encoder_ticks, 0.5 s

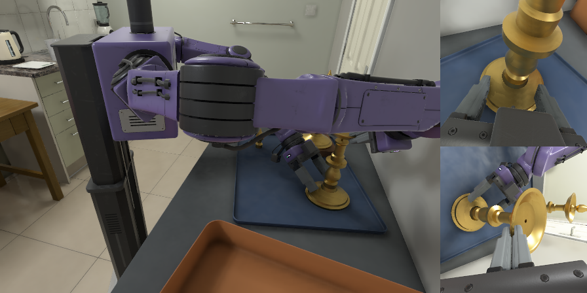R joints 124 66 48 82 1 -88 28, 538 -307 1076, 5 77 -64, 4 64 77, 5. L joints 83 -1 68 77 32 26 -127, 527 -228 889, 42 -70 -58, -85 -52 1, 72. Torso joints 771. Base. Camera 158 -784 1351, 12 86 -50, 99 -13 1
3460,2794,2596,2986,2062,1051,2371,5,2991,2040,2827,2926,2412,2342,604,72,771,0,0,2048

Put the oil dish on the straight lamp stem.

3439,2794,2591,2985,2062,1068,2342,0,2988,2033,2823,2915,2413,2343,602,72,770,0,0,2048
